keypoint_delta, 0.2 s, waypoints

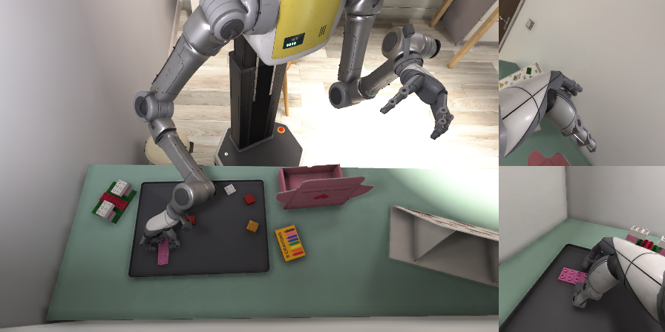R -237 926 163, 3 87 -50, -100 -1 -8, 22, tips 15 24 122, 17 77 123, 7 47 80, -11 43 71. L 399 502 387, -54 20 -82, -82 10 56, 104, tips 9 10 133, 25 -112 135, 6 -113 135, -11 -113 131. Base. Camera 943, 4 89 45, 100 -5 0

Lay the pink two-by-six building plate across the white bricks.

R500505501495501499507501500t501504500i500495500m500500500r500500500 L500500500500500500500500500 B500500500
